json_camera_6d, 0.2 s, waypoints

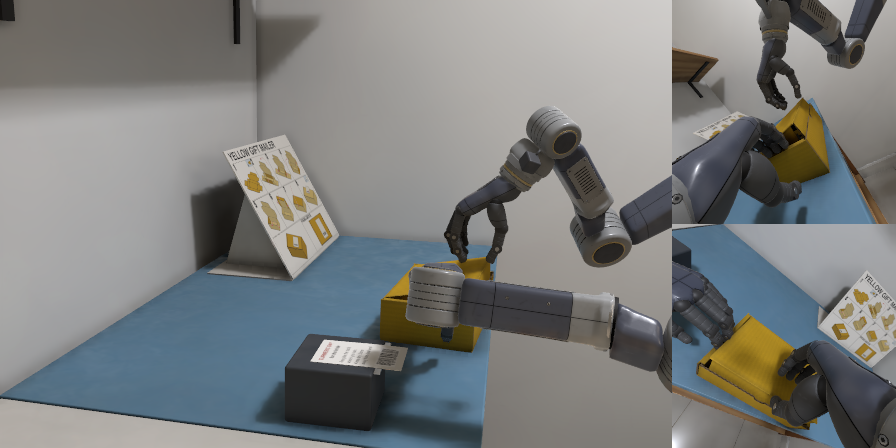R 240 52 1213, 2 98 20, -94 -5 32, 31, tips 15 26 124, 21 71 125, 4 74 125, -13 74 122, -27 75 109. L 171 142 1099, 11 66 74, -11 75 -66, 50, tips 15 -14 124, 21 -79 125, 4 -80 125, -13 -80 122, -27 -82 109. Base. Camera 1253, 1 -98 -21
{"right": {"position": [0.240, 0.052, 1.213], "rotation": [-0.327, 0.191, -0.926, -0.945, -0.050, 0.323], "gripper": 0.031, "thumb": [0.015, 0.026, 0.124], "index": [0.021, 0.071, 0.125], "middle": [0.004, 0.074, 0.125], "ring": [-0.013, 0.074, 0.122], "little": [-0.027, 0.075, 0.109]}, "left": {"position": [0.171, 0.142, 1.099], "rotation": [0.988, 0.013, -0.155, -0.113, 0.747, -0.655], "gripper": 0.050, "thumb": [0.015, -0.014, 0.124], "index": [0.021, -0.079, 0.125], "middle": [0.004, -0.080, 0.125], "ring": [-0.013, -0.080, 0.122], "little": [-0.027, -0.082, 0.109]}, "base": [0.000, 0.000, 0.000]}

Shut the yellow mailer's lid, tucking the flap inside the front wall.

{"right": {"position": [0.246, 0.054, 1.210], "rotation": [-0.325, 0.192, -0.926, -0.937, -0.195, 0.289], "gripper": 0.032, "thumb": [0.015, 0.022, 0.124], "index": [0.021, 0.072, 0.126], "middle": [0.004, 0.073, 0.125], "ring": [-0.013, 0.074, 0.121], "little": [-0.027, 0.075, 0.109]}, "left": {"position": [0.172, 0.153, 1.103], "rotation": [0.988, 0.010, -0.157, -0.112, 0.743, -0.659], "gripper": 0.050, "thumb": [0.015, -0.014, 0.124], "index": [0.021, -0.078, 0.125], "middle": [0.004, -0.079, 0.126], "ring": [-0.013, -0.080, 0.122], "little": [-0.027, -0.082, 0.109]}, "base": [0.000, 0.000, 0.000]}
